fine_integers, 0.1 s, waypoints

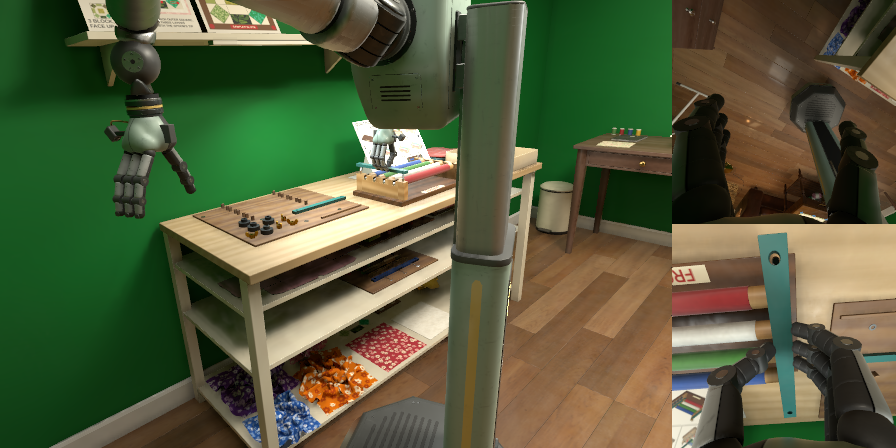R 313 -626 141, 1 2 -100, 40 92 2, 16, tips 0 -18 144, 23 16 146, 0 16 146, -23 16 146. L 427 368 294, 0 0 -100, 0 -100 0, 126, tips 0 76 145, 23 -74 147, 0 -74 147, -23 -74 147. Base. Camera -190 939 503, 39 -85 -34, -91 -40 -5
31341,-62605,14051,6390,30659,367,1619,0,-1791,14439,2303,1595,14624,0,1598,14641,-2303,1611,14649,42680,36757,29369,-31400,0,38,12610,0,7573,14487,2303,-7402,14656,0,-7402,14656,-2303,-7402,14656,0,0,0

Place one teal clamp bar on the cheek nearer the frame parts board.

31268,-62595,13190,6366,30552,191,204,0,364,13484,2303,355,14178,0,442,14182,-2303,420,14151,42659,36741,29376,-31406,2,25,12610,0,7573,14487,2303,-7402,14656,0,-7402,14656,-2303,-7402,14656,-47,-23,1
